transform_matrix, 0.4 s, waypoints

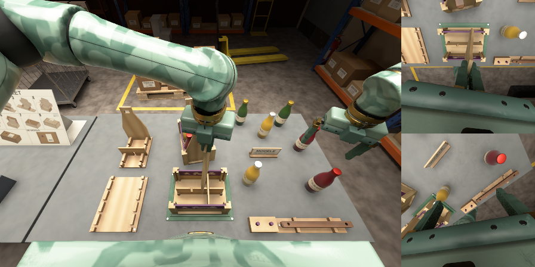R 360 -377 309, -1 0 -100, -48 -88 0, 110. L 337 -17 345, 0 0 -100, -23 -97 0, 5. Base. Head 0 52. Camera 107 0 692, 62 0 -78, 0 -100 0
right matrix: 0.879 -0.476 -0.006 0.360 -0.476 -0.879 0.002 -0.377 -0.006 0.001 -1.000 0.309; gripper: 0.110
left matrix: 0.974 -0.227 0.001 0.337 -0.227 -0.974 -0.005 -0.017 0.002 0.004 -1.000 0.345; gripper: 0.005
base: 0.000 0.000 0.000
head: 0.000 0.900

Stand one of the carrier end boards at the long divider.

right matrix: 0.879 -0.476 -0.005 0.360 -0.476 -0.879 0.004 -0.377 -0.006 -0.001 -1.000 0.309
left matrix: 1.000 -0.007 0.007 0.312 -0.007 -1.000 -0.003 -0.097 0.007 0.003 -1.000 0.332; gripper: 0.000
